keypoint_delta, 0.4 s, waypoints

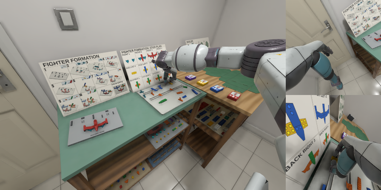R 218 438 781, 2 100 1, 82 -3 57, 7, tips 24 38 133, 26 78 136, 9 54 93. L -489 205 24, 0 100 0, 55 0 -83, 119, tips 22 14 152, 30 -130 154, 6 -130 154. Base. Head -34 36. Camera 448, 0 58 81, 100 0 0

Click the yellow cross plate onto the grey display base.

R500500500506500504494500496t501506500i501495500m500500500 L500500500 B500500500 E501500
